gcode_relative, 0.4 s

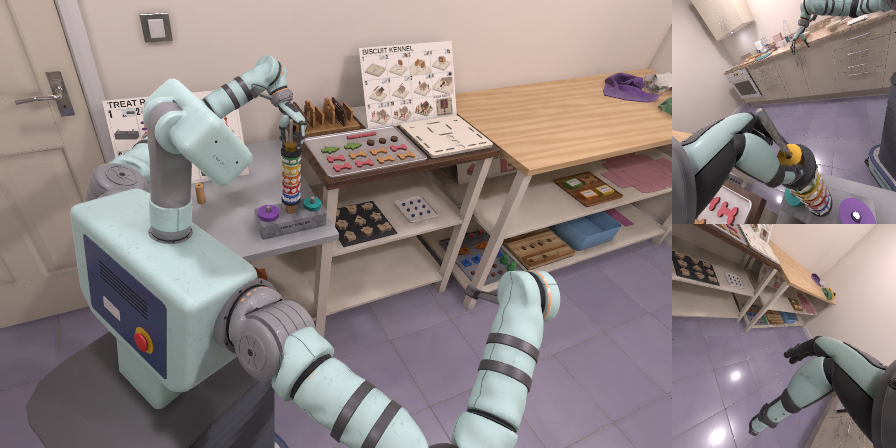R 430 -499 267, 0 0 -100, 100 0 0, 81, tips 13 -10 103, 18 89 104, 3 90 105. L 579 205 294, -34 -14 -93, -30 95 -3, 16, tips 14 -20 104, 13 -59 105, 5 -38 52. Base. Camera -212 -526 942, 62 43 -65, 62 -78 8

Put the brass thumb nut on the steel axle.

T1 G91 G1 X0.0 Y0.1 Z0.1
T2 G91 G1 X-0.5 Y0.6 Z0.2 A0.4 B0.1 C29.1 S18.7
T2 M100 (thumb) 0.8 11.2 2.1
T2 M100 (index) -1.2 -12.8 2.4
